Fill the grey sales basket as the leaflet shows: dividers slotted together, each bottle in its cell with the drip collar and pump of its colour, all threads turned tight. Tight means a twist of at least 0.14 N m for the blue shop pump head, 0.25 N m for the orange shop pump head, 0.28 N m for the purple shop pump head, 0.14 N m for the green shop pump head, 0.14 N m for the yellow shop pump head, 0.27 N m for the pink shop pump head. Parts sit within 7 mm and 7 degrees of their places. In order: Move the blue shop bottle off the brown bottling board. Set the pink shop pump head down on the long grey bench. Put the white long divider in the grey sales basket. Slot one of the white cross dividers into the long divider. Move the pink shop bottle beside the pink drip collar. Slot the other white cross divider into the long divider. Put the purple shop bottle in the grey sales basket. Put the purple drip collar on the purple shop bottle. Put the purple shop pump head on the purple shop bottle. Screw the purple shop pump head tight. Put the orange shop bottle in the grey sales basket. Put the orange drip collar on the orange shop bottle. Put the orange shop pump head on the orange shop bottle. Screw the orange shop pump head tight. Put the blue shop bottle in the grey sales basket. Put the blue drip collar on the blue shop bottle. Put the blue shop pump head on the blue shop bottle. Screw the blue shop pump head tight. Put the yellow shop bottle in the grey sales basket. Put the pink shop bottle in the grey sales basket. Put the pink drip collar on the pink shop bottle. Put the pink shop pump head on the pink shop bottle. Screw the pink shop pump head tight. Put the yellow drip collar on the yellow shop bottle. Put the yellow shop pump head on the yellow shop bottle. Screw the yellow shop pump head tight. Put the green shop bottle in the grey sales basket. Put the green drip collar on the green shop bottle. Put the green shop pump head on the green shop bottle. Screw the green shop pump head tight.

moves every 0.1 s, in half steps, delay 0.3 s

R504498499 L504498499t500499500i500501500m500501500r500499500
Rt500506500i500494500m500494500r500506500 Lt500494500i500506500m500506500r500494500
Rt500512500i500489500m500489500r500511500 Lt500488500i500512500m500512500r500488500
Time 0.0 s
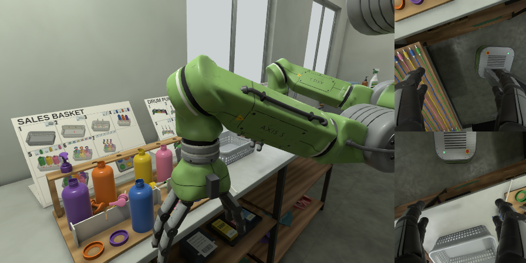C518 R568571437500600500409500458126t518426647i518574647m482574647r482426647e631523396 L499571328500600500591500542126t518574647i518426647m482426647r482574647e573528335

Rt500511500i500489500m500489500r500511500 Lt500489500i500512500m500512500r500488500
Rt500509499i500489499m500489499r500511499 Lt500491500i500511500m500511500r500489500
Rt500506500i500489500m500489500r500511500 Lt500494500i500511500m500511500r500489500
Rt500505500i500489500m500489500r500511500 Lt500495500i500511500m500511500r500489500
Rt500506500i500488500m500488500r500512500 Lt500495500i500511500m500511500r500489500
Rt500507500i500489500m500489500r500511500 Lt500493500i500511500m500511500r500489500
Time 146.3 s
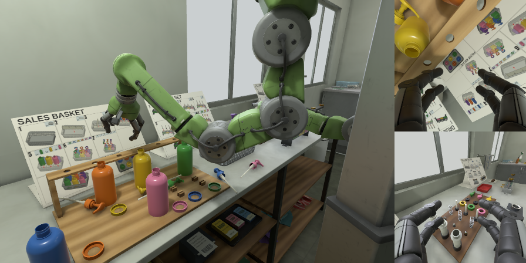C518 R587558529514524596599500485068t518458647i518542647m482542646r482458647e630549412 L432555424468583545405470487064t518540647i518460646m482460646r482540646e513549385

L500534406507450478500
L506548417508452480500
L508556429507456483500
L505546456504470488500
L500532481502486493500
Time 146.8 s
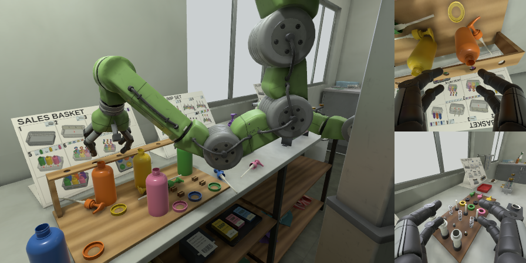C518 R587558529514524596599500485068t518458647i518542647m482542646r482458647e630549412 L431563398468587537418494443064t518540647i518460646m482460646r482540646e516551378

L498516494
hold
hold
hold
hold
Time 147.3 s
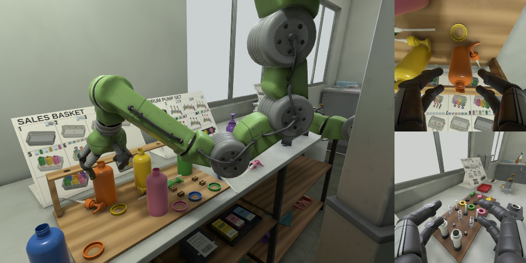C518 R587558530514524596599500485068t518458647i518542647m482542646r482458647e630549412 L431571392468588534427500432064t518540647i518460646m482460646r482540646e518554376

hold
hold
L504498499
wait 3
L492514507500498500500
L484532514
L482544519
L483546519
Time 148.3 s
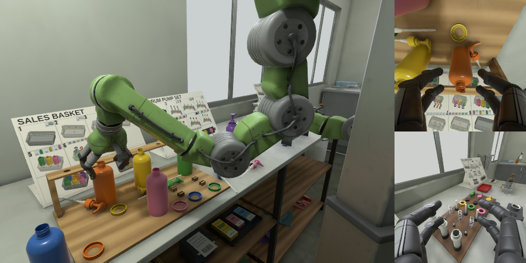C518 R587558529514524596599500485068t518458647i518542647m482542646r482458647e630549412 L431572393468588534427500431064t518540647i518460646m482460646r482540646e517555377

L488536515
L495522508
L499510503
hold
hold
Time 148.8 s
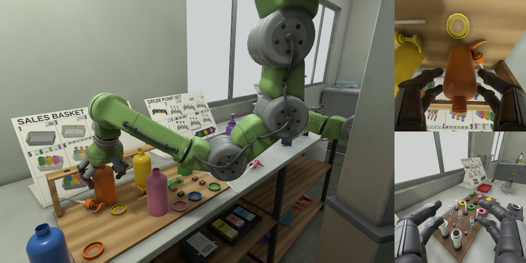C518 R587558530514524596599500485068t518458647i518542647m482542646r482458647e630549412 L426583397468589534427500431064t518540647i518460646m482460646r482540646e517558378

hold
Lt500494500i500506500m500506500r500494500
Lt500489500i500511500m500511500r500489500
Lt500488500i500512500m500512500r500488500
Lt500498500i500504500m500504500r500496500
Lt500493498i500512498m500509498r500491498
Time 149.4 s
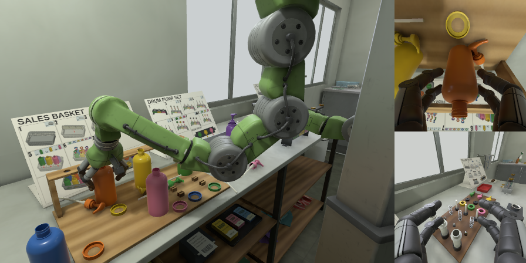C518 R587558530514524596599500485068t518458647i518542647m482542646r482458647e630549412 L426583397468588534427500431059t518537647i518462647m482462647r482538646e517558378

Lt500486496i500521494m500517495r500483495
Lt500483495i500524493m500520494r500480494
hold
L507496495506500504500t500485496
Re500498500 L512494487513500512500e524524491
L514490484514500514500
L513486489510500511500
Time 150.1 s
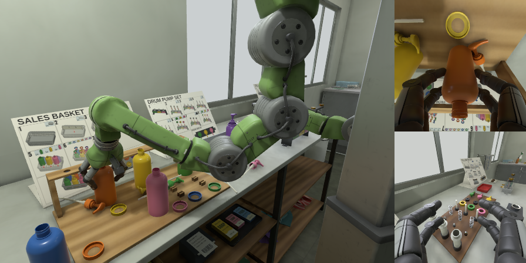C518 R587558530514524596599500485068t518458647i518542647m482542646r482458647e630549412 L426583397467588535427500431049t518532646i518467646m482470646r482529646e518558378

L510488492507500508500
L505490492506500504500
L506478494505500502500
L508460493
L515448488
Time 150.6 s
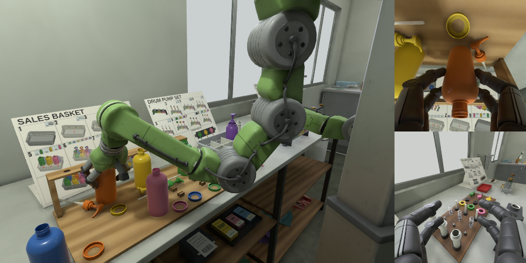C518 R587558529514524596599500485068t518458647i518542647m482542646r482458647e630549412 L428580395459581543428500431049t518532646i518467646m482470646r482529646e521566376

L524442478
L527446475500502500500
L515456484
L505464496500504500500
L503468501497504499500
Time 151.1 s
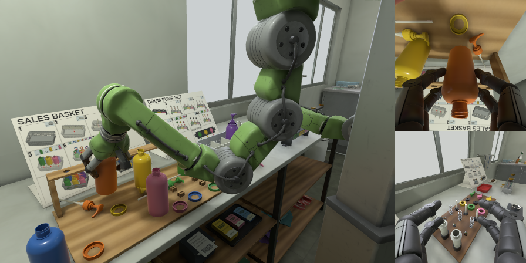C518 R587558530514524596599500485068t518458647i518542647m482542646r482458647e630549412 L433567391459580544427500431049t518532646i518467646m482470646r482529646e519564374

L503466501497504499500
L503468501
L504466501500504500500
L505454507499506498500
L504440511497506499500
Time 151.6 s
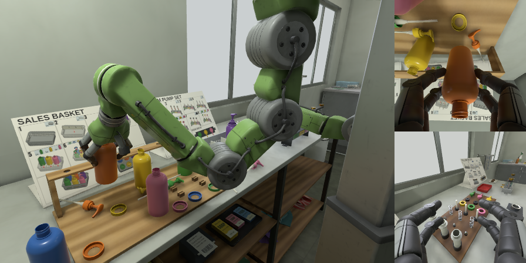C518 R587558530514524596599500485068t518458647i518542647m482542646r482458647e630549412 L433559391460581544425499433049t518532646i518467646m482470646r482529646e514560373

L503436514497506499500
L508436533497510499500
L514438561496514499500
Re500502500 L520452584496514499500e508448533
L523474598496512499500
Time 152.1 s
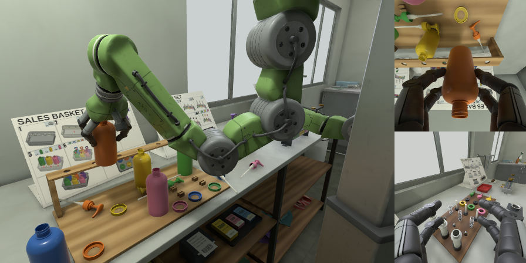C518 R587558529514524596599500485068t518458647i518542647m482542646r482458647e630549412 L434545394464582544422499437049t518532646i518467646m482470646r482529646e510551373

L524490602498512501500
L526496601498512501500
L532496599497512499500
L538496599497514499500
L544496597497514499500
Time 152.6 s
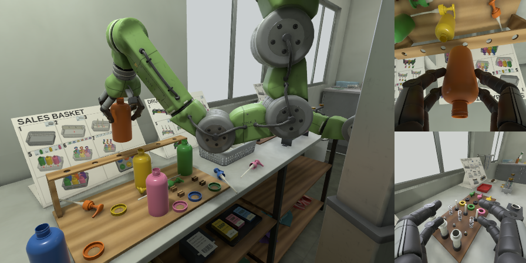C518 R587558530514524596599500485068t518458647i518542647m482542646r482458647e630549412 L440538422470584545414497449049t518532646i518467646m482470646r482529646e510541385

L549496593499512498500
L556496590500512500500
L559498587500514500500
L564496583499514498500
L569496579499512498500
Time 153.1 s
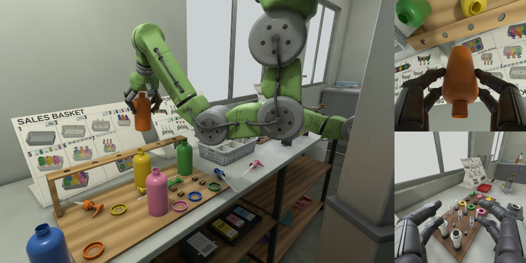C518 R587558530514524596599500485068t518458647i518542647m482542646r482458647e630549412 L452538449477586545409497459049t518532646i518467646m482470646r482529646e512540396

L575498577499512498500
L580498573499514498500
L582496568499514498500
L585496563500512500500
L588498560500512500500
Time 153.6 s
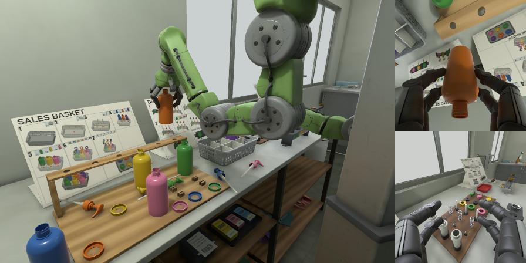C518 R587558530514524596599500485068t518458647i518542647m482542646r482458647e630549412 L471538472484587546404497471049t518532646i518467646m482470646r482529646e518540405

L591498556499514498500
L593500551499514498500
L594502549499514498500
L592514548501514497500
L590530542501514497500
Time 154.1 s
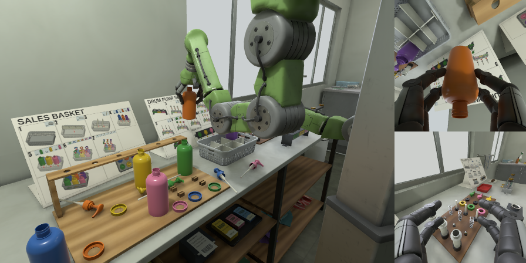C518 R587558530514524596599500485068t518458647i518542647m482542646r482458647e630549412 L495538488489588546402497482049t518532646i518467646m482470646r482529646e526539413

L583548534501514497500
L573566527501514497500
L564576519501512497500i501523493m501518495r501483495
L558576513501512497500
L543564508500510500500
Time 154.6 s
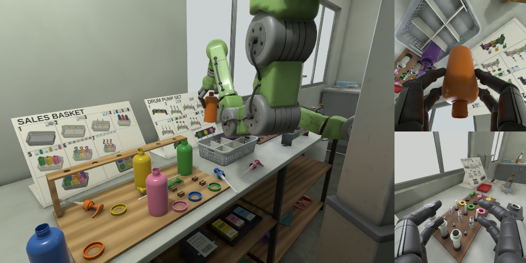C518 R587558530514524596599500485068t518458647i518542647m482542646r482458647e630549412 L519549500497588547400499495049t518532646i518467646m482470646r482529646e534548417

L525548504500506500500
L511528500
L504510499
hold
hold
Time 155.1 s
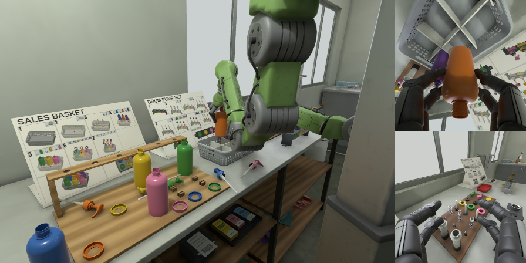C518 R587558530514524596599500485068t518458647i518542647m482542646r482458647e630549412 L529564502501588547400500502049t518532646i518467646m482471646r482529646e538556413

Li501523494m501518496r501483496
hold
L499498498i501523493m501518495r501483495
Li501523493m501518495r501482495
Li501523493m501518495r501482495
Li501523493m501517495r501482495
Li501523493m501517495r501482495
Li501523493m501517495r501482495
L501514496i501523493m501517495r501482495
L504536492i501523494m501517496r501482496
L504554492i501523494m501517496r501482496
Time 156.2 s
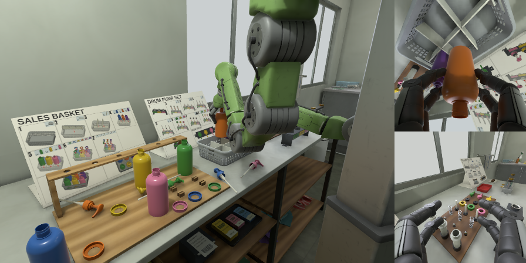C518 R587558530514524596599500485068t518458647i518542647m482542646r482458647e630549412 L529565502501588547400500502048t518532646i518468646m482471646r482529646e538557413

L503562497502502499500i501523494m501517496r501482496
L501558497i501523493m501517495r501482495
L499546498i501523493m501518495r501482495
L501534497i501523493m501518495r501482495
L501524497i501523493m501517495r501482495
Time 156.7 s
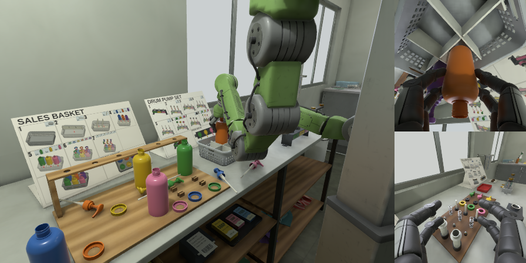C518 R587558530514524596599500485068t518458647i518542647m482542646r482458647e630549412 L529579502502588547400500503048t518532646i518468646m482471646r482529646e539562406

L501514497i501523493m501517495r501482495
Li501523493m501517495r501482495
L501500497i501523493m501517496r501482495
Li501523493m502517496r502482495
Li501522494m501516496r501483496
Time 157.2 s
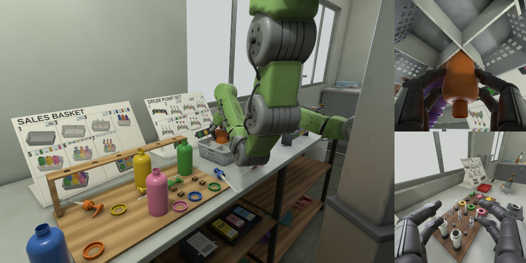C518 R587558530514524596599500485068t518458647i518542647m482542646r482458647e630549412 L529585501502588547400500503048t518532646i518468646m482471646r482529646e539564404

Lt500493499i501511498m501508499r501492499
Lt500501500i500500501m500501500r500500501
Li500499500m500499500r500501500
Lt500501500i500499500m500499500r500501500
Lt500502500i500498500m500498500r500502500
Lt500503500i500497500m500497500r500503500
Lt500507500i500493500m500491500r500509500
Lt500505500i500495500m500492500
Lt500503500i500497500r500506500
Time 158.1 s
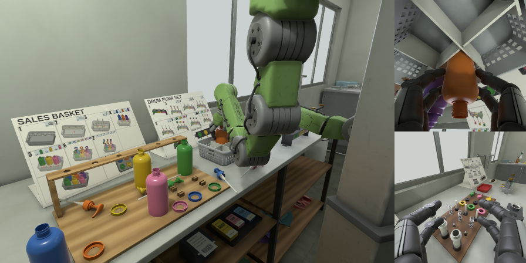C518 R587558530514524596599500485068t518458647i518542647m482542646r482458647e630549412 L529585501502588547400500503055t519536646i518464647m482468646r482533647e540564404

Lm500498500r500502500
L502484499
L502460499
L498438501
L497424503500498500500
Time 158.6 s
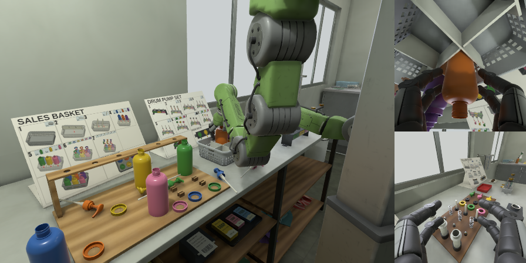C518 R587558530514524596599500485068t518458647i518542647m482542646r482458647e630549412 L529584501502588547400500503064t519540646i518460647m482460646r482540647e539564404

L487422522497492497500
L471426549495484491500
L449436553493478488500
L428450537491474488500
L412466504494474489500
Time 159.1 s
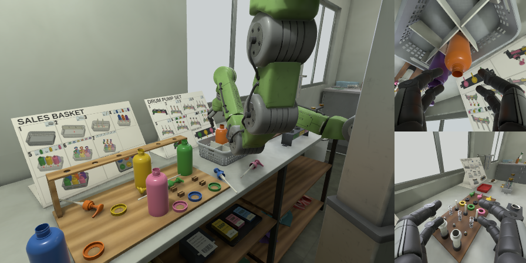C518 R587558529514524596599500485068t518458647i518542647m482542646r482458647e630549412 L526565507501589546400503496064t519540646i518460647m482460646r482540647e536555418

L405482473494474489500
L403494454495476491500
L404496452495478491500
L405498454495478491500
L405498456493476492500
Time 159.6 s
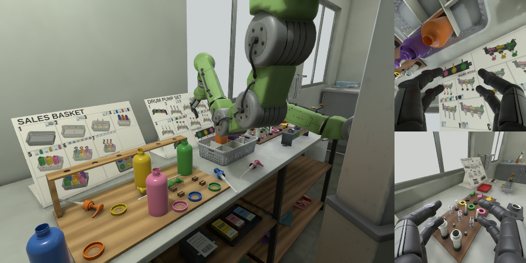C518 R587558530514524596599500485068t518458647i518542647m482542646r482458647e630549412 L502557507501592540405513472064t519540646i518460647m482460646r482540647e525547425

L406500453493476492500
L409498448493476492500
L413498442493476492500
L415498437495476491500
L420498431495476493500
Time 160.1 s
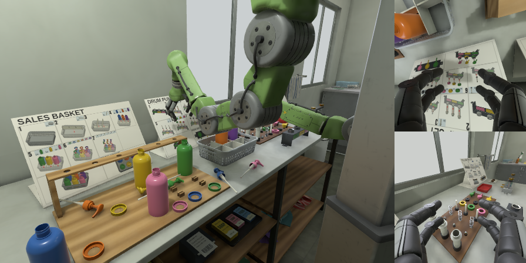C518 R587558530514524596599500485068t518458647i518542647m482542646r482458647e630549412 L478558495501594535413518454064t519540646i518460647m482460646r482540647e515544422

L424498425494476494500
L432498423492476495500
L435498419492476495500
L439498414494476496500
L442496410494476496500
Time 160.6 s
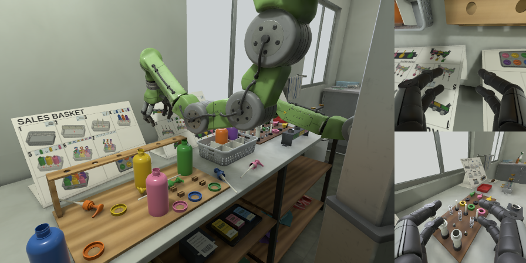C518 R587558529514524596599500485068t518458647i518542647m482542646r482458647e630549412 L453558475501595530430522432064t519540646i518460647m482460646r482540647e502539414

L446496409494476494500
L448498408494476494500
L451498407494476494500
L457498405494476494500
L466498400492474495500
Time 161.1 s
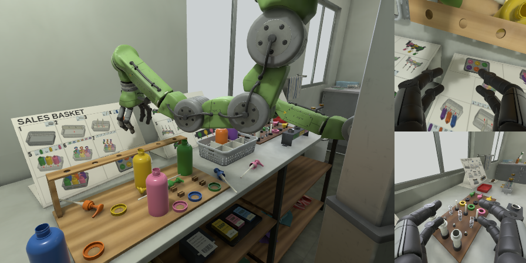C518 R587558529514524596599500485068t518458647i518542647m482542646r482458647e630549412 L436558450500597525449521417064t519540646i518460647m482460646r482540647e496534404

L471498398492474496500
L478498397492476496500
L485498395492476496500
L492498395493476498500
L495498393493476498500
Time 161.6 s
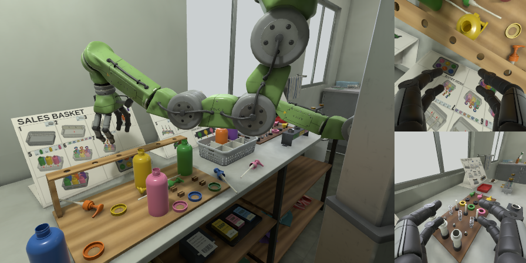C518 R587558530514524596599500485068t518458647i518542647m482542646r482458647e630549412 L426558423500598519471518406064t519540646i518460647m482460646r482540647e493528392

L500498394494476496500
L502498393494474496500
L504504394492474496500
L509512395492472496500
L513526400492472496500
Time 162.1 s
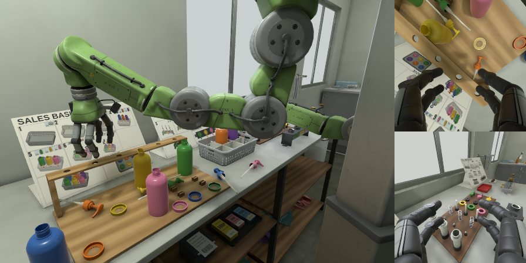C518 R587558530514524596599500485068t518458647i518542647m482542646r482458647e630549412 L424558394500599514494514401064t519540646i518460647m482460646r482540647e496525381

L517540407492472496500
L522556415490474497500
L527568427491474499500
L530578436493474498500
L533584445494476500500
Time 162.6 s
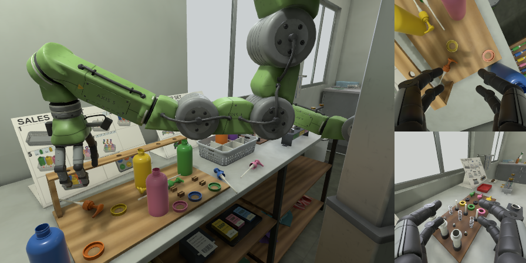C518 R587558529514524596599500485068t518458647i518542647m482542646r482458647e630549412 L427567367500600507521507402064t519540646i518460647m482460646r482540647e499531373

L534584452494476500500
L533582456494478500500
L524566466496484499500
L514548480497490499500
L507526491498494501500
